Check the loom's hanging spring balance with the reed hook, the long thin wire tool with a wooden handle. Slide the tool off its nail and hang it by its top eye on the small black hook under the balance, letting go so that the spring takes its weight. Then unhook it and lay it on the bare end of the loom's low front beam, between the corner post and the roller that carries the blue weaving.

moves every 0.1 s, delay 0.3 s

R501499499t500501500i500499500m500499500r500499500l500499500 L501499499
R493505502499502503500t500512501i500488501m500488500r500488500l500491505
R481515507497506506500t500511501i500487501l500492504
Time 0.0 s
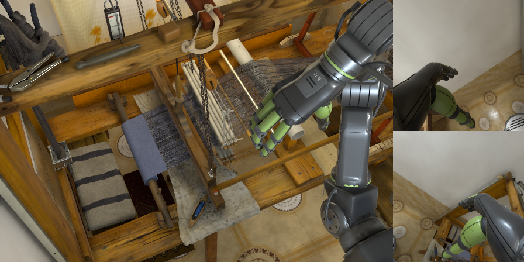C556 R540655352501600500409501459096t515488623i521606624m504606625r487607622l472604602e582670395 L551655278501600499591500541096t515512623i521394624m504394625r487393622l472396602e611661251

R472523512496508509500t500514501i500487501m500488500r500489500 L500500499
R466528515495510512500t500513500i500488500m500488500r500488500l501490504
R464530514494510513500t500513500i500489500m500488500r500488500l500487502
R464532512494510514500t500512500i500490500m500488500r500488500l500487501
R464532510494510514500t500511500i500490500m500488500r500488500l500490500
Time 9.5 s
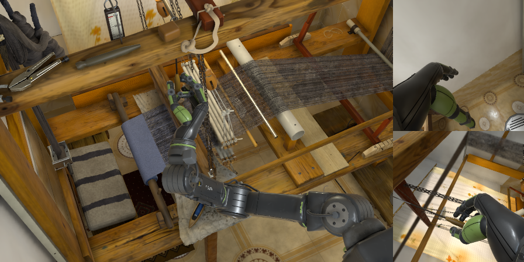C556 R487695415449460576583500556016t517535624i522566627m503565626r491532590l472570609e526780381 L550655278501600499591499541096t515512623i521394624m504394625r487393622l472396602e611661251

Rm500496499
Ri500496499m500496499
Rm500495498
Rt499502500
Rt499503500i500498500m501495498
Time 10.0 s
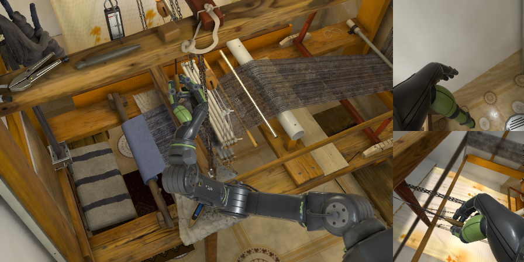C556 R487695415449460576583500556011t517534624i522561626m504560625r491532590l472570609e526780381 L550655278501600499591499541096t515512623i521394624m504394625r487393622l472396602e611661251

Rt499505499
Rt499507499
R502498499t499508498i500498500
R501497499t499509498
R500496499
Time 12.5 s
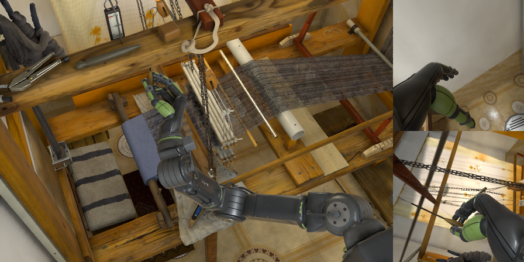C556 R471695416429457556557512581009t516535625i522560626m505557624r491532589l472570609e525779378 L550655278501600499591499541096t515512623i521394624m504394625r487393622l472396602e611661251

R490503495502483504500e512510509
R489503495502483504500e513509511
R489502495502482505500e513508511
R489502495502483504500e512507511
R490502495502483504500
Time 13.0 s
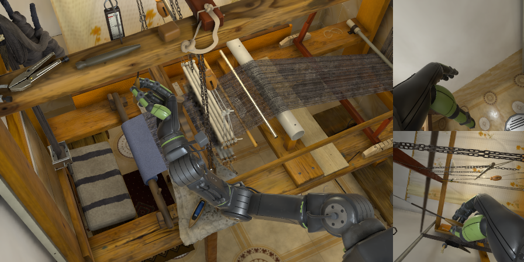C556 R463697412418449526523512596009t516535625i522560626m505557624r491532589l472570609e530784382 L550655278501600499591499541096t515512623i521394624m504394625r487393622l472396602e611661251

R490502496502483504500
R489502496502483504500
R488503495502483504500
R488503495502483504500e508504505
R488502495502483504500e507502507
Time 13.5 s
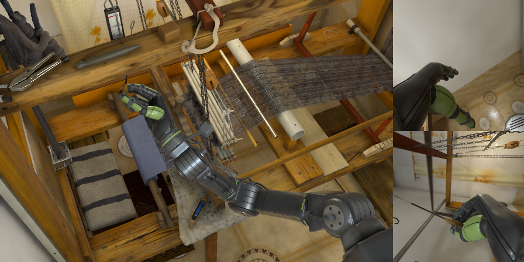C556 R456699409419442498490509599009t516535625i522560626m505557624r491532589l472570609e536788387 L550655278501600499591499541096t515512623i521394624m504394625r487393622l472396602e611661251

R488502495502483504500e507500509
R489502495503483504500e507498511
R489502496503484504500
R490502496502485503500
R492501497501488502500
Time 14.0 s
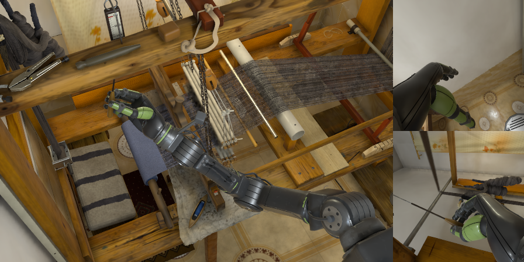C556 R449701405429436470459503591009t516535625i522560626m505557624r491532589l472570609e540788392 L550655278501600499591499541096t515512623i521394624m504394625r487393622l472396602e611661251

R494500497501491502500
hold
hold
hold
hold
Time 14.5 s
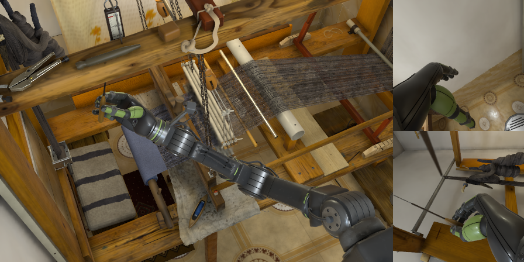C556 R445702404437434458444500583009t516535625i522560626m505557624r491532589l472570609e543785399 L550655278501600499591499541096t515512623i521394624m504394625r487393622l472396602e611661251

R500504493
R499509486
R499511482
R501511481
R503509482
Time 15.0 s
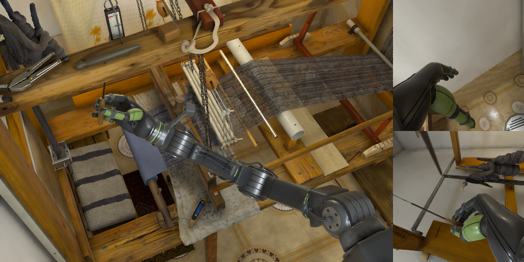C556 R444704401437435458444500583009t516535625i522560626m505557624r491532589l472570609e542787396 L551655278501600499591500541096t515512623i521394624m504394625r487393622l472396602e611661251

R505506485
R506504489
R506502492500499500500
hold
R502499498
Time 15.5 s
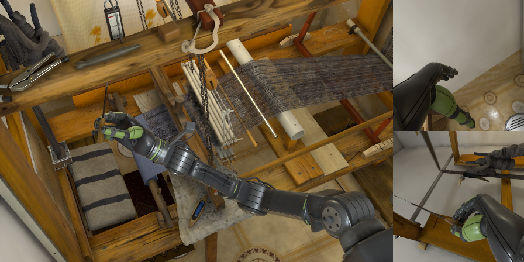C556 R446709393437434458444500583009t516535625i522560626m505557624r491532589l472570609e543793388 L550655278501600499591499541096t515512623i521394624m504394625r487393622l472396602e611661251

hold
hold
R505498500
R508499500
R509500500
R508501501
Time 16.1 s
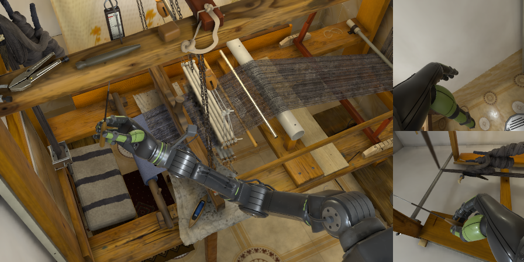C556 R446710392437435458444500583009t516535625i522560626m505557624r491532589l472570609e543794388 L550655278501600499591499541096t515512623i521394624m504394625r487393622l472396602e611661251

R507501501
R505503501
R505504501
R505503501
R505503500
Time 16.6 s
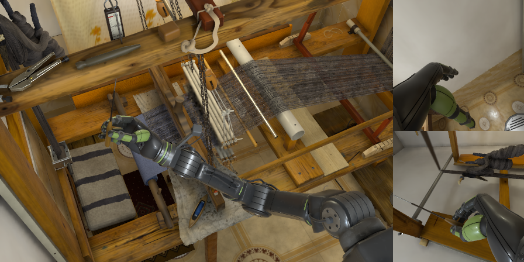C556 R450711393437435458444500583009t516535625i522560626m505557624r491532589l472570609e546795389 L551655278501600499591499541096t515512623i521394624m504394625r487393622l472396602e611661251

R505504500
R505504501501500500500
R506503503502500499500
R508501505503500497500
R510500507504500496500
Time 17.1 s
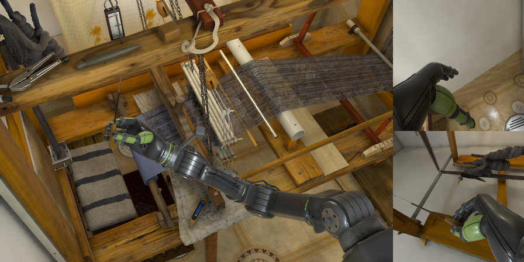C556 R451714394437435457444500583009t516535625i522560626m505557624r491532589l472570609e549797389 L550655278501600499591499541096t515512623i521394624m504394625r487393622l472396602e611661251

R511500508505500495500
R510500508505500495500
R510499507505500495500
R510499507505500495500
R510499507505500495500
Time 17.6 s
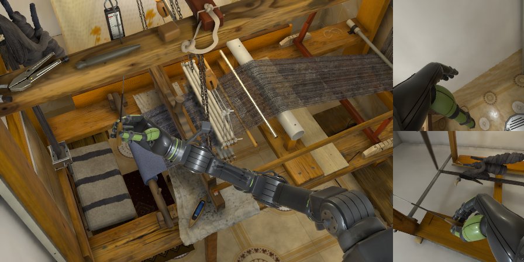C556 R455716398432444453444498583009t516535625i522560626m505557624r491532589l472570609e557793401 L551655279501600499591499541096t515512623i521394624m504394625r487393622l472396602e611661251

R510499507505500495500
R510500507504500495500
R510500506504500496500
R508499505504500497500
R506498503503500497500
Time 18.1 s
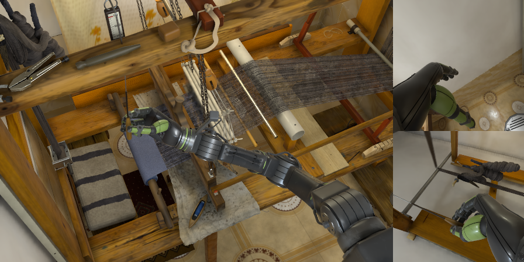C556 R460717402427455448444496582009t516535625i522560626m505557624r491532589l472570609e567786413 L551655278501600499591499541096t515512623i521394624m504394625r487393622l472396602e611661251

R504499501
hold
hold
hold
hold
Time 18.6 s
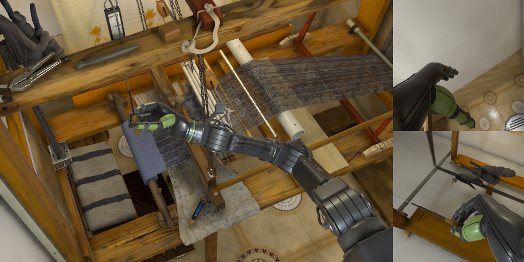C556 R463717404426460446443495582009t516535625i522560626m505557624r491532589l472570609e572782417 L551655278501600499591500541096t515512623i521394624m504394625r487393622l472396602e611661251

hold
R500499499
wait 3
Rt499496500i500503500m500503500
Rt500496500i499503500m501503500
Rt501497499
Rt500495500i499503500m501503500
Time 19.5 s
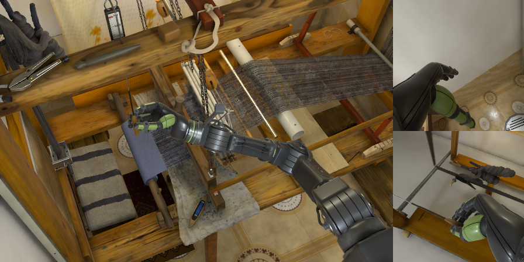C556 R462718404426460446443495582010t516534625i522560626m505558624r491532589l472570609e572782417 L551655278501600499591500541096t515512623i521394624m504394625r487393622l472396602e611661251

Rt498494500i500503500m500503500
Rt497492500m499503500
Rt497492500i500503500m499503500
Rt498492500i500503500m499503500
Rt498494500m499504500
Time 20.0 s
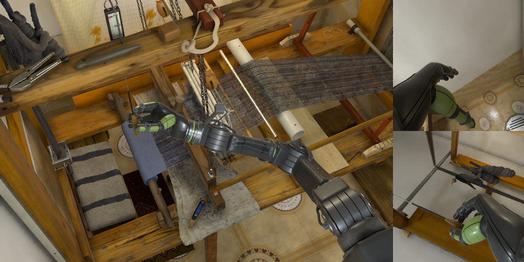C556 R462718404426460446443495582024t514525625i521565626m505563624r491532589l472570609e572782417 L551655278501600499591500541096t515512623i521394624m504394625r487393622l472396602e611661251

Ri500503500m500504501
Ri500503500m500504501
Rm500504501
Ri500503499m500504500
R502499500m500504500e504496504
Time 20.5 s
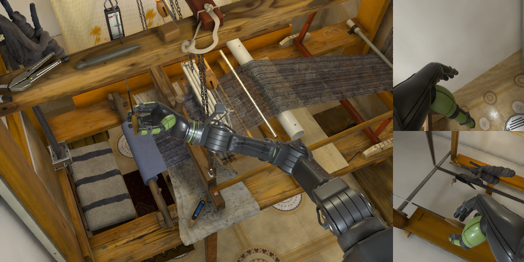C556 R462718404426460446443495582036t512518625i521570626m504569625r491532589l472570609e572782417 L551655278501600499591500541096t515512623i521394624m504394625r487393622l472396602e611661251

R505498502i500503499m500504500e506495504
R507498503t500501499i500504500m500503500
R509499504
R511500505
R511499506
